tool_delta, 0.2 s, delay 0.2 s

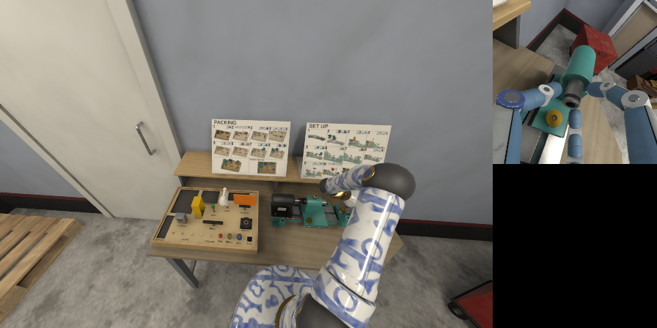R 575 659 442, 89 45 -7, -8 0 -100, 38, tips 0 -27 146, 23 13 147, -23 14 147. Base. Head 4 42. Camera 812, 0 67 74, 100 0 0

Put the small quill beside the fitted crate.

R500500500500500500491t500504500i496498500m504497500 B500500500
